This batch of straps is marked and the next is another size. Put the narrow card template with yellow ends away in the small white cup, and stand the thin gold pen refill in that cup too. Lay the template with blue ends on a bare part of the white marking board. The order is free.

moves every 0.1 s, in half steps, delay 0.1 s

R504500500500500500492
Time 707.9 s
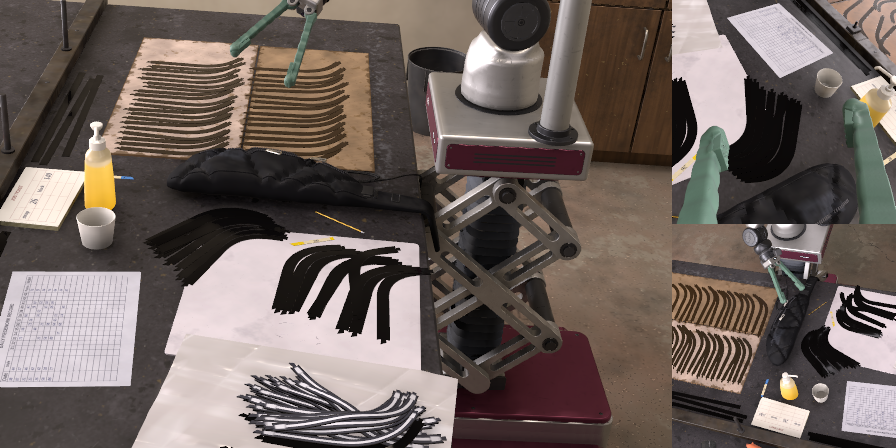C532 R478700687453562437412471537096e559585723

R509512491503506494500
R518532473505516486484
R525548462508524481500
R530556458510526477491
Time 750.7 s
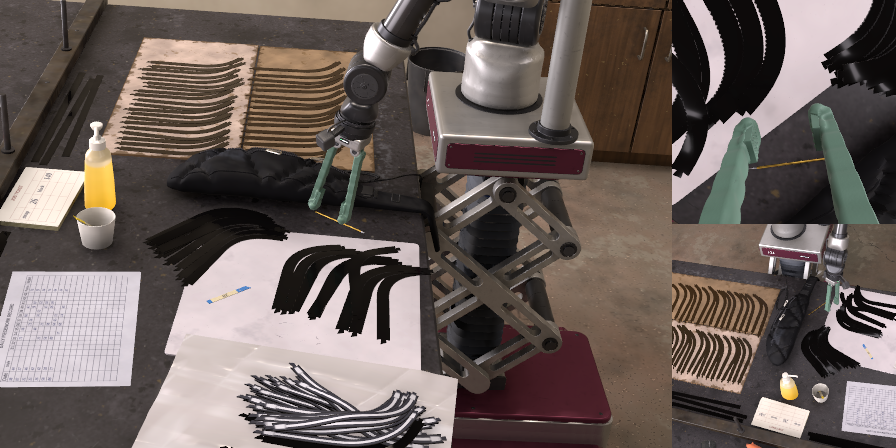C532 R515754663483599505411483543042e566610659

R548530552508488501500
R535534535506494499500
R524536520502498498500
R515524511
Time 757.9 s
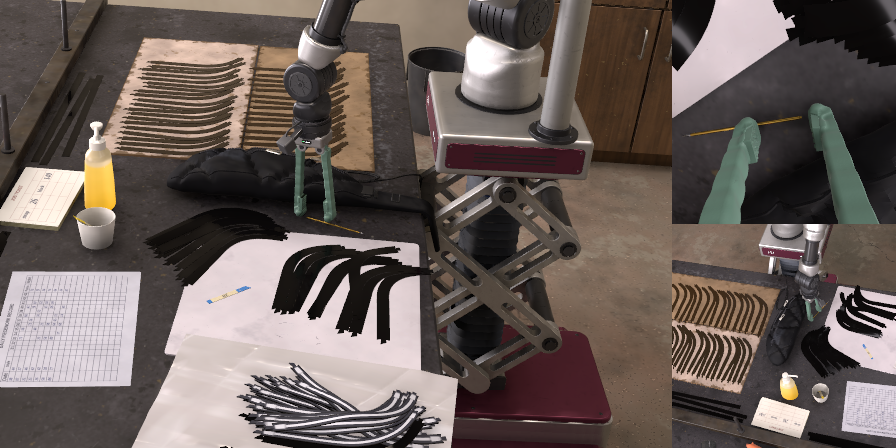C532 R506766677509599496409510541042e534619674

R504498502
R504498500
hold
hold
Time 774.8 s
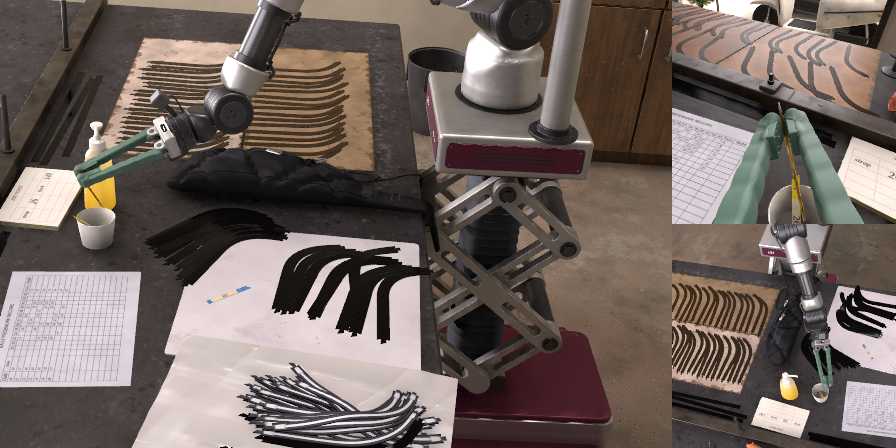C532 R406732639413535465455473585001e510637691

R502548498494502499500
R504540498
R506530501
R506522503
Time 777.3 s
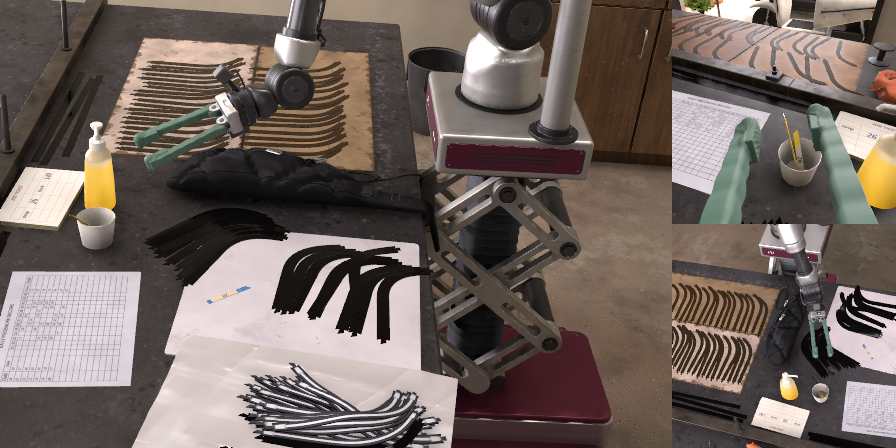C532 R431722649413534465456477587040e517621700

hold
R504498498
hold
hold
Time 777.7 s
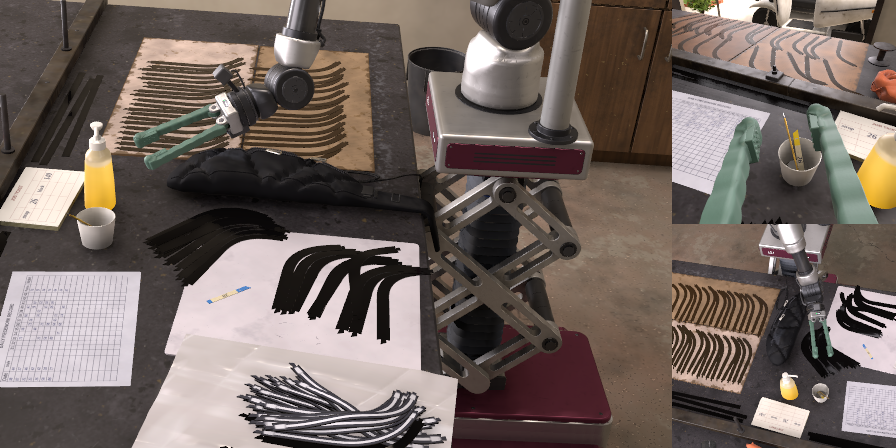C532 R431722649413534465456477587040e517621700

hold
hold
hold
hold
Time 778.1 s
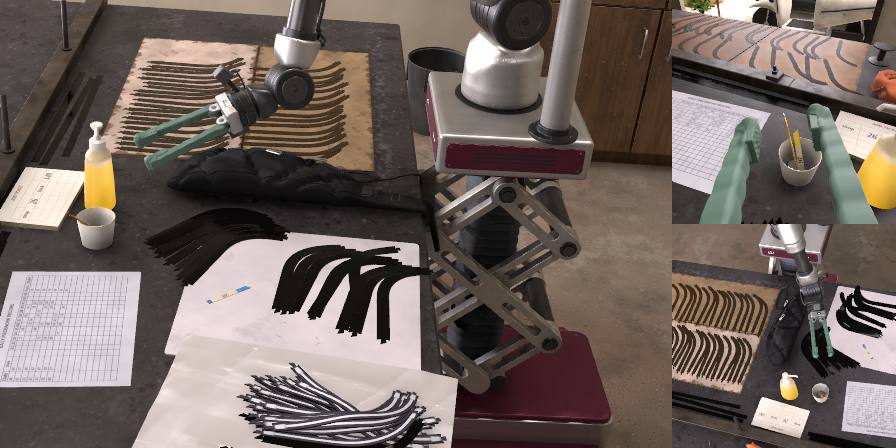C532 R431722649413534465456477587040e517621700

done
